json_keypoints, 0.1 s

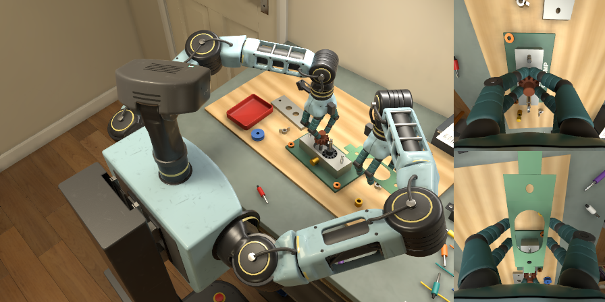R 509 -178 141, 0 0 -100, -100 9 0, 54, tips 19 -34 131, 19 36 131, -19 35 131, -19 -35 131. L 527 33 120, 1 0 -100, 100 -8 1, 0, tips 19 6 130, 19 -7 131, -19 -17 131, -19 16 131. Base. Camera -168 -531 1033, 37 56 -75, 77 -63 -9
{"right": {"points": [509.5, -177.7, 261.5, 546.1, -180.8, 141.5, 472.8, -174.5, 141.5], "thumb": [18.5, -34.2, 130.8], "index": [18.6, 35.6, 131.4], "middle": [-18.6, 35.1, 131.2], "ring": [-18.6, -34.9, 130.9]}, "left": {"points": [526.8, 33.0, 239.7, 537.4, 32.5, 119.7, 517.5, 34.1, 119.6], "thumb": [18.6, 6.1, 130.3], "index": [18.6, -7.0, 130.6], "middle": [-18.6, -16.9, 131.0], "ring": [-18.6, 15.7, 131.1]}, "base": [0.0, 0.0, 0.000]}

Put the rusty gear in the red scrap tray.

{"right": {"points": [509.5, -177.5, 261.5, 544.8, -180.7, 141.5, 474.1, -174.6, 141.5], "thumb": [18.5, -33.1, 130.8], "index": [18.6, 34.4, 131.3], "middle": [-18.6, 33.8, 131.1], "ring": [-18.6, -33.5, 130.8]}, "left": {"points": [524.8, 42.6, 274.1, 535.3, 42.2, 154.2, 515.4, 43.8, 154.1], "thumb": [18.6, 4.1, 129.4], "index": [18.6, -3.8, 129.4], "middle": [-18.6, -11.8, 129.4], "ring": [-18.6, 10.9, 129.4]}, "base": [0.0, -0.1, -0.001]}
